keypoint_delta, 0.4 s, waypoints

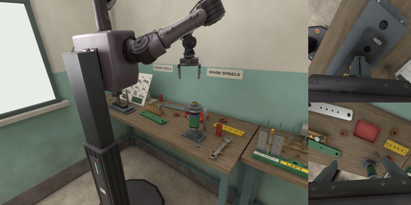R 207 243 1000, 0 100 0, 94 0 -34, 110. L -360 505 1318, 0 100 0, 25 0 97, 3. Base. Camera 561, -3 37 93, 100 8 0

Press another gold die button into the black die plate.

R501500502500501499500501499 L499517498501500504499500495 B500500500
